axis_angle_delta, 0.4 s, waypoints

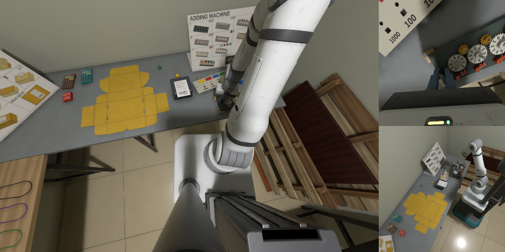R 395 -53 43, -1 0 -100, -17 -99 0, 15. Base. Camera -21 149 696, 36 -1 -93, -1 -100 0

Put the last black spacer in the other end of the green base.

position: 0.0 -0.1 -1.1; rotation: -1.00 -0.03 -0.07 0.3; gripper: 3.0
base: 0.0 0.0 0.0
